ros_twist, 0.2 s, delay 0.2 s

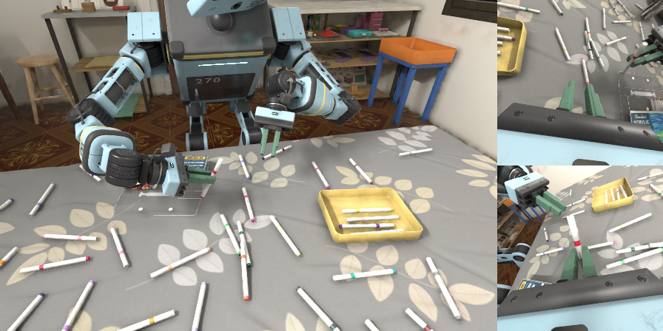R 652 -101 550, -16 90 -40, 98 11 -16, 10. L 589 73 567, 63 -33 -70, -35 -93 12, 20. Base. Camera 1250 -123 993, -81 17 -57, 21 98 0

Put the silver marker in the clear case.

right_twist: {linear: {x: -0.005, y: -0.046, z: -0.018}, angular: {x: -0.34, y: 0.33, z: -0.53}}
right_gripper: {position: 0.001}
left_twist: {linear: {x: -0.040, y: 0.237, z: -0.035}, angular: {x: 0.37, y: 0.19, z: -0.56}}
left_gripper: {position: 0.020}
cmd_vel: {linear: {x: 0.000, y: 0.000}, angular: {z: 0.00}}
